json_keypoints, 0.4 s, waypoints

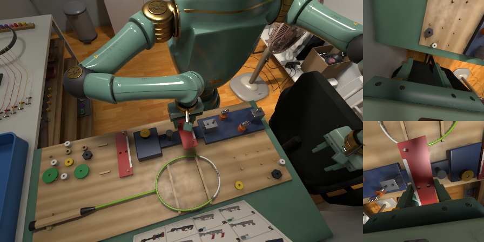R 360 -224 151, 0 -1 -100, -1 -100 1, 52. L 627 167 192, 0 0 -100, -100 1 0, 53. Base. Camera 658 -339 733, -46 16 -87, 28 96 3
{"right": {"points": [360.1, -222.6, 270.8, 360.1, -188.0, 150.5, 359.4, -259.6, 151.2]}, "left": {"points": [626.5, 166.3, 312.3, 590.2, 166.9, 192.2, 663.1, 166.4, 192.3]}, "base": [0.0, 0.0, 0.000]}

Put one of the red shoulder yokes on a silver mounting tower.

{"right": {"points": [359.6, -119.4, 275.8, 359.5, -88.6, 155.9, 358.5, -150.1, 155.8]}, "left": {"points": [626.0, 165.4, 311.8, 589.7, 166.3, 191.7, 662.7, 165.7, 191.9]}, "base": [0.0, 0.2, 0.000]}
